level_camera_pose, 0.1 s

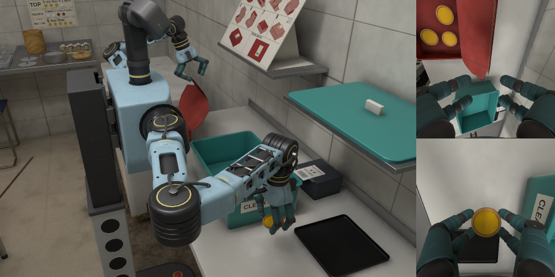R 163 636 695, 2 100 0, -33 0 94, 39, tips 19 -27 130, 19 29 131, -19 28 130, -19 -25 131. L -57 470 1354, 34 94 -2, 88 -31 36, 41, tips 19 28 113, 19 -29 113, -19 -29 113, -19 28 113. Base. Camera 1602, -1 48 87, 100 1 0
R541659424502600500467500594039t500500500i500500500m500500500r500500500 L486618588534594498588469536041t500500500i500500500m500500500r500500500 B500500500

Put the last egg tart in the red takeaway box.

R537646441500600500466500594025t500503499i500494499m500496499r500503499 L486618589534594498588469536041i500500499
